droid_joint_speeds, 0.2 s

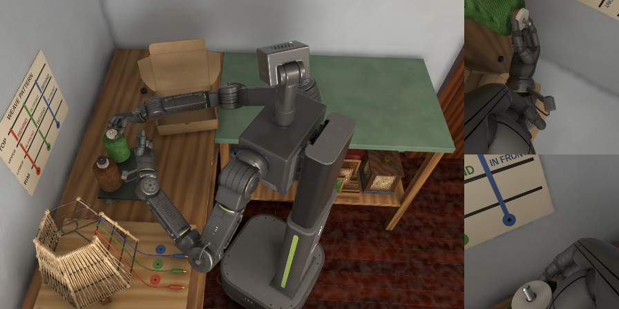R joints 65 -4 -66 53 36 -31 91, 677 186 167, 12 84 -53, 99 -15 -1, 25, tips 13 12 104, 13 60 105, 5 38 52, -9 36 47, -18 35 43. L joints -1 32 4 120 114 -34 94, 490 193 297, 27 -60 76, -72 40 57, 23, tips 12 -15 104, 13 -64 105, 5 -37 63, -8 -34 55, -18 -33 50. Torso joints 712. Base. Camera -278 783 1358, 34 -51 -79, -84 -55 0

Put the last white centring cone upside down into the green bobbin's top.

[0.00, 0.00, -0.01, 0.00, 0.00, 0.00, 0.01, 0.69, -0.004, -0.084, 0.011, -0.010, 0.084, 0.024, 0.000, 0.000, 0.000, 0.000, 0.000, 0.000, 0.000, 0.000, 0.000, 0.00, 0.00, 0.00, 0.00, 0.00, 0.00, 0.00, 0.71, 0.000, 0.000, 0.000, 0.000, 0.000, 0.000, 0.000, 0.000, 0.000, 0.000, 0.000, 0.000, 0.000, 0.000, 0.000, 0.000, 0.000, 0.000, 0.00]
